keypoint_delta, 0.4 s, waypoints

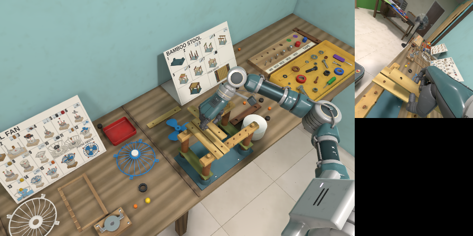R 129 916 657, -7 100 -5, -79 -9 -61, 14, tips 17 26 106, 18 67 107, 6 43 71, -9 40 63, -20 38 55. Base. Camera 1181, 0 80 61, 100 0 0

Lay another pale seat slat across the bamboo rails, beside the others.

R500500499488498492510501510t500503498i501495498m500500500r500500500l500500500 B496488500
